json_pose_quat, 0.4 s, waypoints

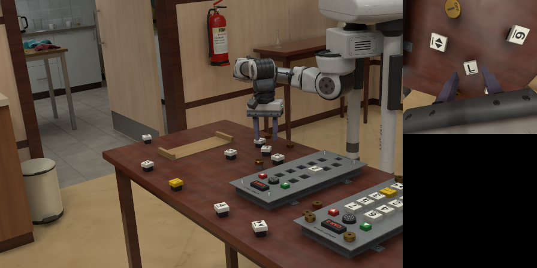R 505 115 68, 0 0 -100, 92 -40 0, 48. Base. Camera 781 1646 585, -4 -95 -30, -99 7 -8
{"arm": {"position": [0.505, 0.115, 0.068], "rotation": [0.000, -0.838, -0.546, 0.003], "gripper": 0.048}, "base": [0.000, 0.000, 0.000]}

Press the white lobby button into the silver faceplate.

{"arm": {"position": [0.506, 0.113, 0.057], "rotation": [0.001, -0.837, -0.548, 0.001]}}
